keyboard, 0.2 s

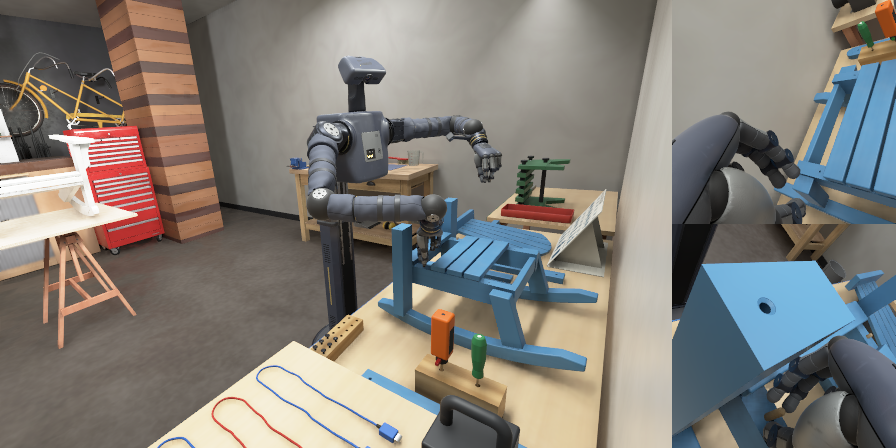R 246 437 957, 0 100 0, 18 0 98, 17, tips 15 31 124, 24 63 125, 6 63 125, -10 40 66, -22 39 60. L 528 243 1198, 2 98 -18, -8 18 98, 16, tips 15 -31 124, 24 -62 125, 6 -62 125, -10 -40 66, -21 -39 60. Base. Camera 664, -2 30 95, 100 7 0

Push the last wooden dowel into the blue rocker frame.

R> r8
